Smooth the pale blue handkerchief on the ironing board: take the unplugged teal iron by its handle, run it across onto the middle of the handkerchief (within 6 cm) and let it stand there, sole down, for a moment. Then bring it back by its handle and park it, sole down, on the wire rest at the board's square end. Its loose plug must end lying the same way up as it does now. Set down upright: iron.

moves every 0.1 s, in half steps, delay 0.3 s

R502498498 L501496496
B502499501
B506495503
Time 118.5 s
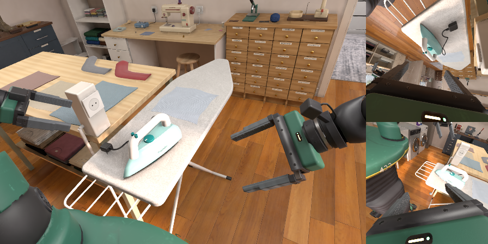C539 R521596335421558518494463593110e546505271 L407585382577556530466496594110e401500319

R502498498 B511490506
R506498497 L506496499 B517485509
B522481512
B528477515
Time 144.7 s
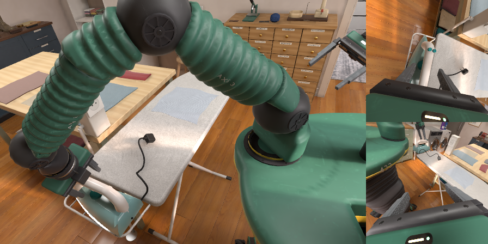C539 R609596423420558484457463583110e658505375 L419617348488591540544469584068e492509331

L555496587504462497500
L558502591504462497500
L558508591506464497500
L556512589506464499500
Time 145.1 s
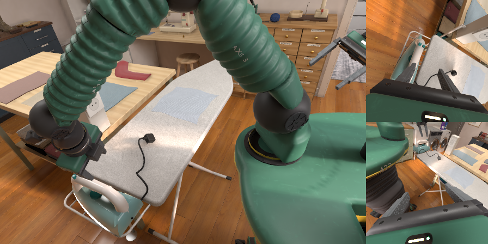C539 R609596423420558484457463583110e658505375 L428611360480590539525466591068e503500339

L555518585504464499500
L554522583504464497500
L554526583506464497500
L555530587506464499500
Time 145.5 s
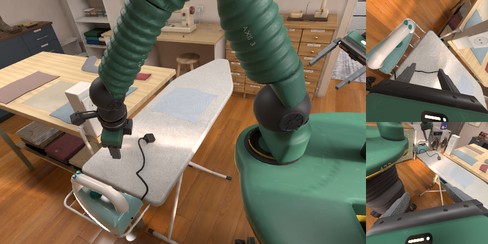C539 R609596423420558484457464583110e658505375 L439614380471589535499463593068e512495347

L554528581504466499500
L548524570504466497500e498510555
L536528560504470497500
L523540559502480500500
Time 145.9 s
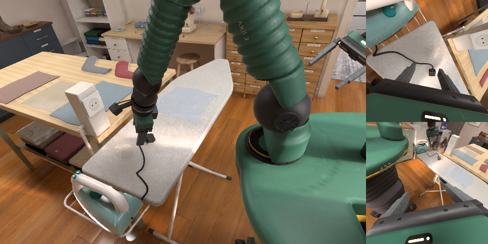C539 R609596423420558484457464583110e658505375 L451621398464589529474460588068e511496354

L509546547
L495544529
L488532512502500502500
L494512503
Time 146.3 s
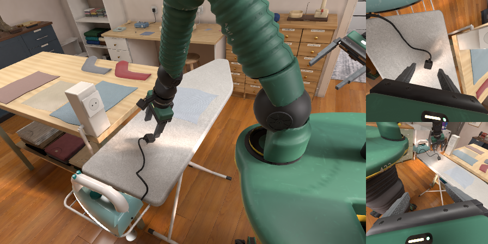C539 R610596423420558484457464583110e658505375 L457629412460589523457460581068e505501365

L500498500
hold
hold
L493514503500500498497
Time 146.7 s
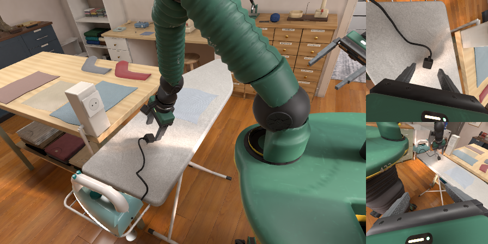C539 R609596423420558484457464583110e658505375 L455635415460588523457459581068e499505366

L483534507
L479546510502502498497
L479544510
L481536510502500498497
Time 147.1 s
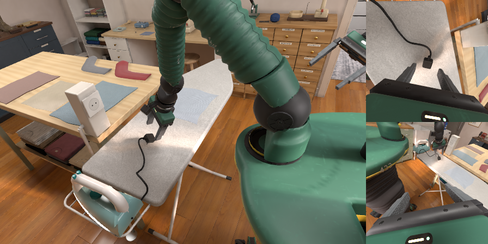C539 R610596423420558484457463583110e658505375 L454637416460589523457460581065e496509367

L487526507
L494512503500500500497
hold
hold
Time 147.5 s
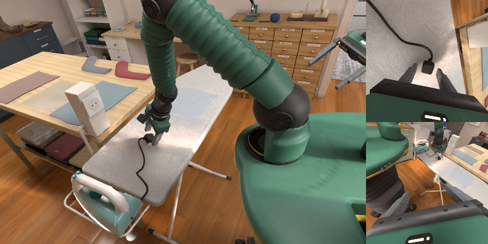C539 R609596423420558484457464583110e658505375 L450647418462589524456460581059e488516369

L504496497502500500497
hold
L502496498500500500497
hold
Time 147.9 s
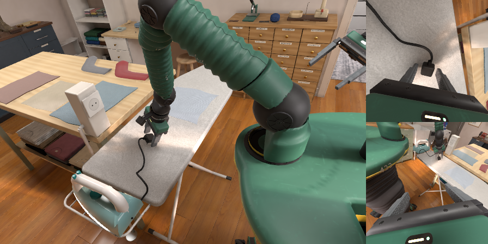C539 R609596423420558484457464583110e658505375 L449648419462589524457460581053e488517369

L502496498500500500497
hold
L502496498500500500497
hold
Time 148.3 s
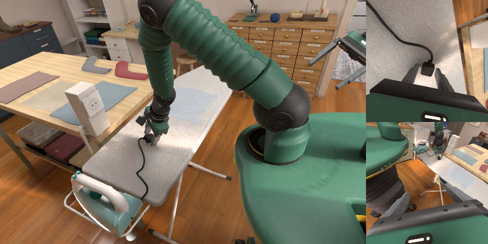C539 R609596423420558484457464583110e658505375 L449648419462589524457460581047e488517369

L502496498500500502497
hold
L502498498500500500497
hold
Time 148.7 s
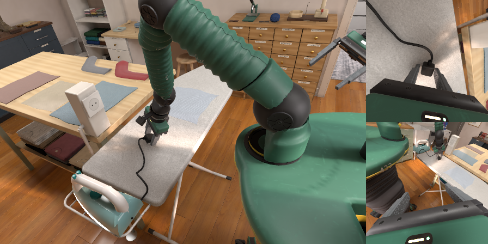C539 R609596423420558484457464583110e658505375 L449648418462589524457460581041e488517369

L502496498500500500497
hold
L502496498500500500497
hold
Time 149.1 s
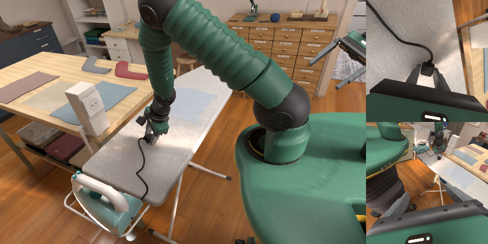C539 R609596423420558484457464583110e658505375 L449648418462589524457460581036e488517369

hold
L495490495501500494500
L490484488501498486500
L483484485501496484500
L481488487503496483500
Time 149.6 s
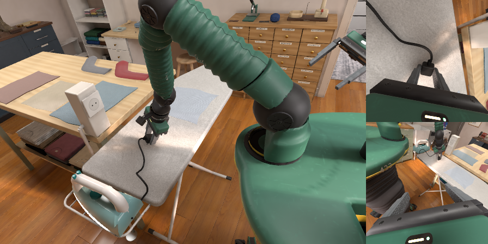C539 R609596423420558484457464583110e658505375 L449648418462590524456460581035e489516369

L478486492505496483500
L476486492504494477500
L475492486502492469500
L469498477502492467500
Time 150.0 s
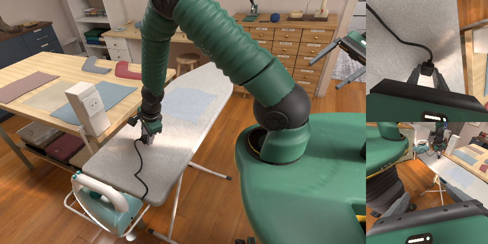C539 R609596423420558484457463583110e658505375 L445646416473593525450465579035e497514380

L464498472502492467500
L462498473504492465500
L465496476504492465500
L465496478504492467500
